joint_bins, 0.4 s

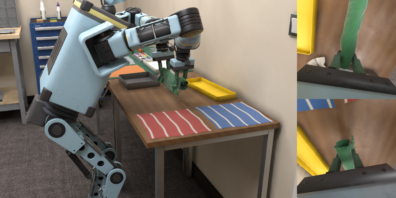R joints 140 27 -120 111 -75 55 -21, 456 -79 880, 0 17 -98, -99 -10 -2, 32. L joints 129 36 -106 119 -89 67 -2, 437 96 880, 5 -17 -98, -99 -10 -3, 32. Torso joints 380. Base. Camera -181 -1614 1381, 27 90 -34, 96 -30 -1

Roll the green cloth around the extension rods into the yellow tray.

125 125 134 104 131 134 109 68 130 124 131 106 130 130 112 68 128 128 128 128
